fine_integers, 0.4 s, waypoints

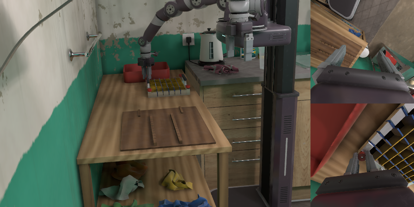R 502 -461 50, 0 0 -100, -78 62 0, 23. L 187 433 318, -1 0 -100, -35 94 0, 94. Base. Camera 567 1740 571, -5 -95 -30, -100 7 -6
50244,-46104,4985,-13667,28273,36,2339,18664,43320,31753,5588,-30853,29,9400,0,0,0

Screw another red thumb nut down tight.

50200,-46165,4986,-823,31394,28,1247,18652,43289,31762,5588,-30856,17,9400,-5,-10,-3
